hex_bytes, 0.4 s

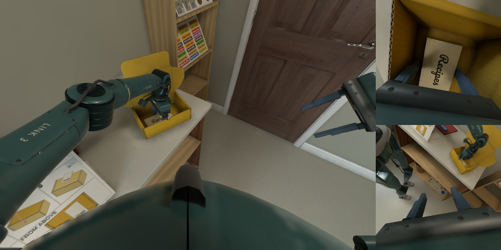R 306 280 249, -71 69 12, -25 -41 88, 60. L -133 538 487, -14 99 -9, -54 0 84, 88. Base. Head 0 50. Camera 555, 0 77 64, 100 0 0

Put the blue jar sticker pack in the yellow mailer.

80080080080080080074882E8006EC80080080032F800800800800800
